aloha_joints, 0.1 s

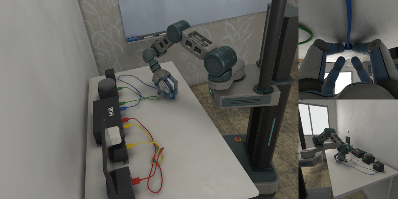R joints -59 103 61 77 -67 85 -153, 385 36 27, -46 56 -69, -85 -6 52, 28, tips 0 -24 157, 24 0 157, 0 24 157, -24 0 158. Torso joints 576. Base. Camera 343 1133 778, 13 -81 -57, -99 -6 -13
[-1.029, 1.798, 1.065, 1.346, -1.177, 1.483, -2.663, 0.18, 0.000, -0.024, 0.157, 0.024, 0.000, 0.157, 0.000, 0.024, 0.157, -0.024, 0.000, 0.158, 0.576, 0.000, 0.000, 0.000]

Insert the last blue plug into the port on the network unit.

[-1.032, 1.802, 1.069, 1.342, -1.177, 1.482, -2.665, 0.16, 0.000, -0.026, 0.158, 0.026, 0.000, 0.158, 0.000, 0.019, 0.157, -0.018, 0.000, 0.158, 0.575, 0.000, 0.000, 0.000]
